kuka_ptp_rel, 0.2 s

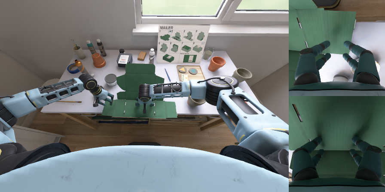R joints 69 15 -105 92 55 -70 -2, 424 2 771, 21 0 -98, 0 100 0, 71, tips 19 -43 131, 19 44 131, -19 43 131, -19 -43 131. L joints 56 63 -83 104 76 -66 -50, 421 261 794, -1 -14 -99, 2 99 -14, 32, tips 19 24 131, 19 -24 131, -19 -24 131, -19 24 131. Torso joints 710. Base. Head 1 59. Camera 117 2 1395, 51 1 -86, 1 -100 0

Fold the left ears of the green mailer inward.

R: GRIP(70.3)
R: SET_thumb({thumb_x 0.6, thumb_y 1.1, thumb_z 0.2})
R: SET_index({index_x 0.0, index_y -1.1, index_z 0.1})
L: PTP_REL {A1 -0.01, A2 0.03, A3 0.00, A4 0.15, A5 -0.05, A6 -0.02, A7 0.13}
